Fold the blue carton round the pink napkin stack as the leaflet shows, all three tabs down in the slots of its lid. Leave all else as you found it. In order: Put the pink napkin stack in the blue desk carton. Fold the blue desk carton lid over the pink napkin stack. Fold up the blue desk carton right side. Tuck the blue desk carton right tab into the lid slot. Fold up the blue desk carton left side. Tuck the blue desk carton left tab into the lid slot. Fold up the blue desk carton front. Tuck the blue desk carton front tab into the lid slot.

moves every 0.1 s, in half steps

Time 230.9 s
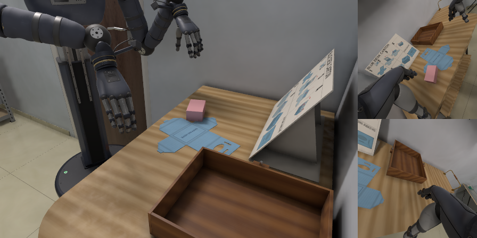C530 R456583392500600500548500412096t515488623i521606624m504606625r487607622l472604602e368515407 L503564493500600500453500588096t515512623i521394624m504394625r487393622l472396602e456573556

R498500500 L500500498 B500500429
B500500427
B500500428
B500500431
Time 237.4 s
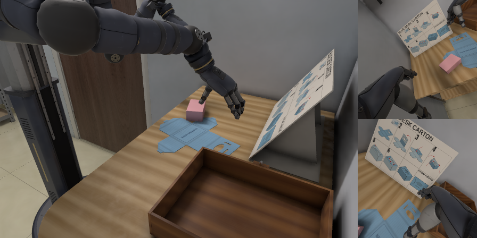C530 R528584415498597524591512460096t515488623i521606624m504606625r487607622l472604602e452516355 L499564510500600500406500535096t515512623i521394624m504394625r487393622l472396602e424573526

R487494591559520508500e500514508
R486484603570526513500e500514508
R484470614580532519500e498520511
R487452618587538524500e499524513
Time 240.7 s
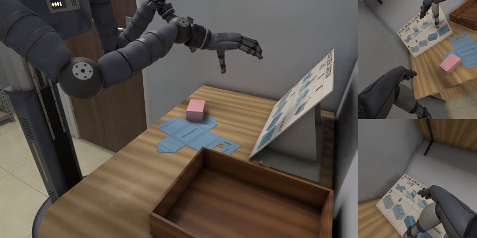C530 R546558437553583516585449486096t515488623i521606624m504606625r487607622l472604602e443548377 L500565509500600500406500534096t515512623i521395624m504394625r487393622l472396602e424572526

R458584458501536533500t500512501i500488501m500488500r500488500l500491505 L550558409500492500500t500496501m500501500e507506484
R452600449502542538500t500508501i500488501m500488500r500488500e481526514 L537560389500492500500t500485503i500508502m500506500r500507500l500504502e506514454
R454600447502542538500t500506500i500495500m500495500r500495500l501494503e491510506 L520548383500490498500t500494500i500505500m500505500r500505500e504510462
R452600449502542538500t500501500r500497500e497504505 L518548386500490498500i500504500m500505500r500504500l500503502e513506475
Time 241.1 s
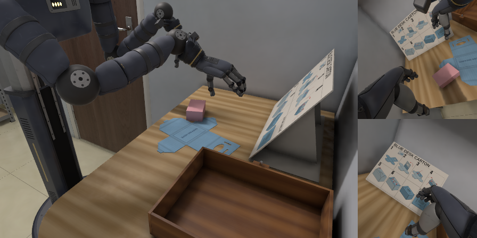C530 R536578427533594505588471462081t515498624i521593626m504594625r488595622l472596607e439553379 L507576488499600500404499529085t515501625i521403626m504400625r488401622l472400605e425574520

R450602449500542539500t500508501i500497500m500499500r500498500e504496501 L525554390500492498500t500503499i500499499m500501500e527504474
R452602451500542539500t500503500i500498500m500497500e512488499 L531558391498492500500t500489501i500505501m500505500e539502473
R459598452502540536500t500507500i500497500m500498500e516482499 L533560399498492500500t499500500i500501500m500502500e542500475
R472586465502528526500t500499500i500501500m500498500e516482500 L523570429500494498500t500501500m500502500e520500489
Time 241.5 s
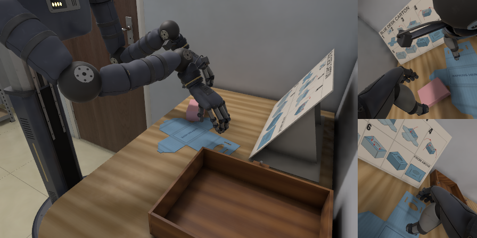C530 R524603415504600500574498433073t515504625i521591626m504593625r488593622l473594607e441551379 L514591462499600500402499522078t515498625i521406626m504404625r488403622l472403606e433575514

R486570483501514512500t500498500i500501500e515486501 L511574465t500506499i500498499e497500507
R493538495499504504500i500501500e509492502 L500548490e492500510
L498516500
hold
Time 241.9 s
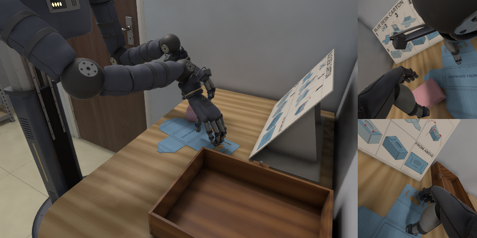C530 R522610414500600500571500430076t515502625i521592626m504592625r488593622l473594607e443549380 L515599460500600500402500521083t515502624i521404625m504404625r488403622l472403606e433575515

hold
hold
hold
R500500502
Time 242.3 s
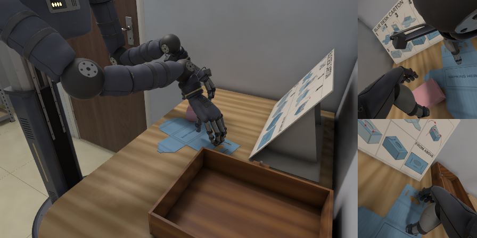C530 R522610414500600500572500430076t515502625i521592626m504592625r488593622l473594607e443549380 L515599460500600500402500521083t515502624i521404625m504404625r488403622l472403606e433575515

R500500502 L500498502
hold
hold
R500498500
hold
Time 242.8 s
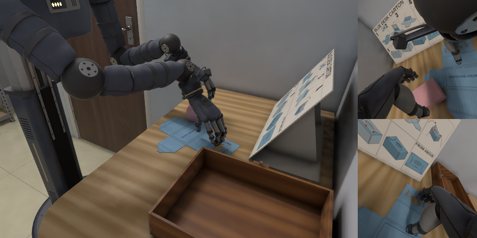C530 R522610414500600500572500430076t515502625i521592626m504592625r488593622l473594607e443549380 L515599460500600500402500521083t515502624i521404625m504404625r488403622l472403606e433575515

R500510502 L498506500
R498528502e505494503 L498520498500498500500
R497534503e508490500 L498528498
R500526498e506492501 L498528500
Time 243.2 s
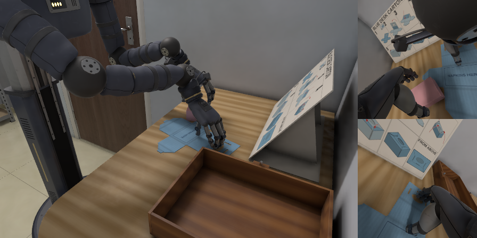C530 R522615414500600500572500430076t515502625i521592626m504592625r488593622l473594607e444548380 L515603460500600500402500521083t515502624i521404625m504404625r488403622l472403606e431575515

R500516498e502496502 L498534500
L500544500
L502538500
Rt500501500 L502518500
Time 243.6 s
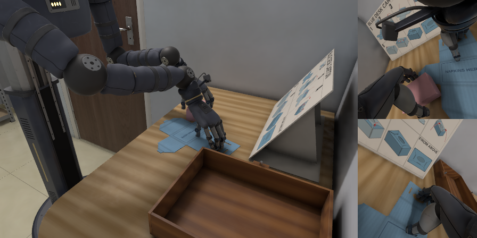C530 R522616414500600500572500430077t515501624i521592626m504592625r488593622l473594607e445547380 L514610460500600500402500521083t515502624i521404625m504404625r488403622l472403606e429575515

hold
Rt501502500
hold
Lt500491500i500509500m500508500r500509500l501507503
Lt500488500i500513500m500512500r500512500l501510503
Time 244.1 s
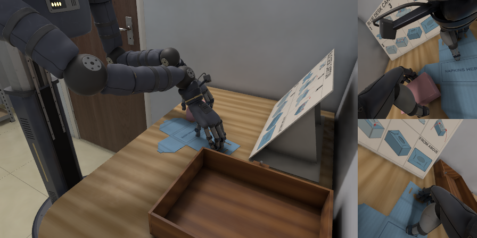C530 R523616414500600501572501430077t515501624i521592626m504592625r488593622l473594607e445547380 L514611460500600500402500521074t515498624i521409625m504408625r488408622l472406608e429575515

Lt500488500i500513500m500512500r500512500l500511503
Lt500489500i500511500m500512500r500512500l500512501
Rt501503500 Lt500490500i500505500m500505500r500505500l500505500
Lt500496500i500505500m500505500r500505500l500503500
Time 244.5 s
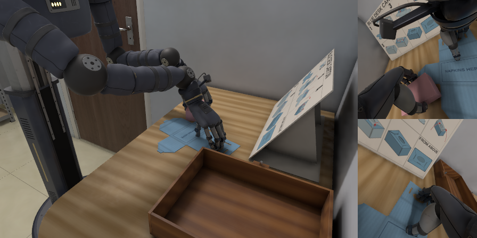C530 R522616414500600500572501430077t515501624i521592626m504592625r488593622l473594607e445547380 L514611460500600500402500521057t515490625i521419625m504419626r487419622l473419609e429575515

Lt500499500i500501500m500501500r500506500l500504500
Lt500494500i500504500m500503500
Rt501503501 Lt500492500i500504500
hold
Lt500491499m500502499r500504500
Rt502503501 Li500504499l500501500
Lm500503499l500502500
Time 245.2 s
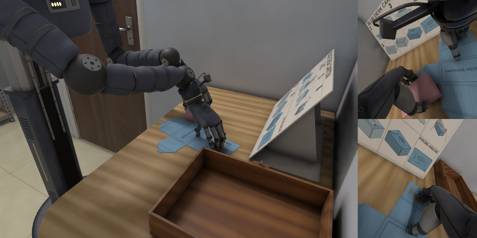C530 R522616414500600501572501430076t515501625i521592626m504592625r488593622l473594607e445547380 L514611460500600500402500521054t516490624i521421625m504421625r487423622l472424610e429575515

Lt499491500i500505500r500504499
Rt502504500 Lm500503500l500502500
hold
L501492504m500503500r500504500l500502500
L502476510t499491499i500505499
L504468518500508500500
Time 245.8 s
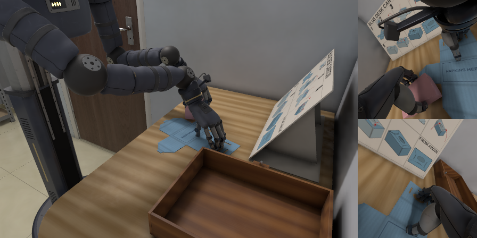C530 R522616414500600501572501430076t515501624i521592626m504592625r488593622l473594607e445547380 L514609461500600500402500521052t516490625i521423626m504423625r487425622l472426610e429575516

Rt502504501 L506472525500520500500
R491510504 L506480529500528500500r501504499
R475508516498502500500e499500494 L508488527500532500500t499490500m500503500
R460510525498504500500e499500494 L508490527500532500500l500501500
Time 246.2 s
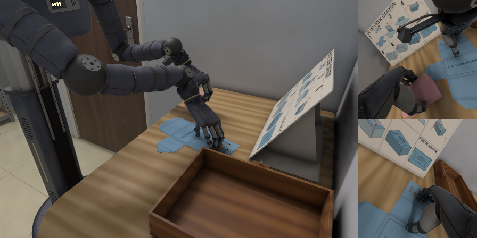C530 R520615416500600501571501430070t516507625i521592626m504592625r488593622l473594607e445547380 L515604467500600500408500539051t516489624i521423625m504423625r487425622l472426610e433571527

R453510529498504498500t500497500e491510498 L506490527500532502500
R450512531498504500500t499494500e484518503 L506490527500534502500
R450512531498504500500t498493500e483518508 L506490527500534500500t499490499i500504500
R450510533498504500500t498491499e484518510 L508490527498532500500
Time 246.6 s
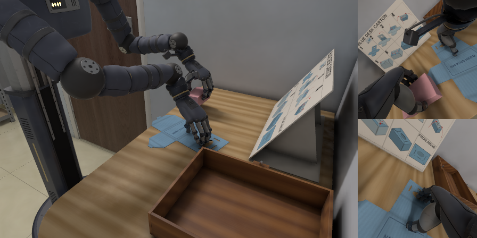C530 R511615422500600501569501428069t517508625i521592626m504592625r488593622l473594607e443549379 L517602473500600501421500561051t516489625i521423625m504424626r487426622l472426610e439564540

R448510532498504500500t498491499e484520510 L506492527498532500500
R458510525t497491499e488516509 L504492520500524500500i500505499m500503499r500504500l500501500
L502496510500510500500
R493508504t497494499
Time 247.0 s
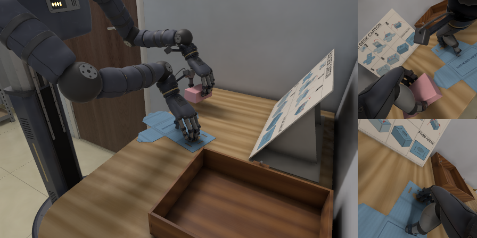C530 R504616427500600501568501426077t516501625i521592626m504592625r488593622l473594607e441551380 L518600477500600500433500574050t516489625i521424625m504424625r487426622l472427610e442559547

hold
Rt498497499 Li500504500
hold
Rt499500500
L500500498
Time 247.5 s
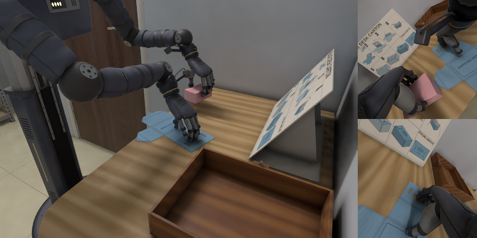C530 R504616427500600500568500426079t515498624i521592626m504592625r488593622l473594607e441551380 L518600477500600500432500574050t516489625i521424626m504424625r487426622l472427610e442559547

Rt499501500 Lt499490499
Rt499502500
hold
Rt499503501
R496504499
R496488499t499504501 Lr500504499
